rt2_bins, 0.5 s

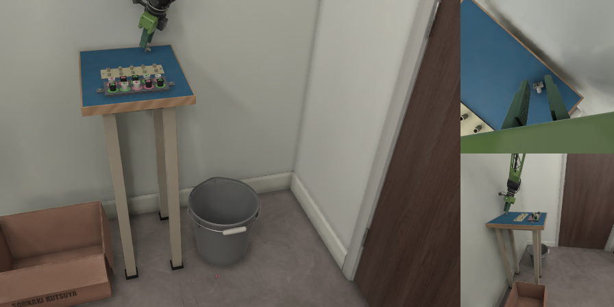R 1095 78 824, 4 42 -91, 98 17 12, 28. Camera -46 -848 1401, 73 37 -58, 47 -88 4

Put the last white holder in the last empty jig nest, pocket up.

0 128 128 116 128 128 128 186
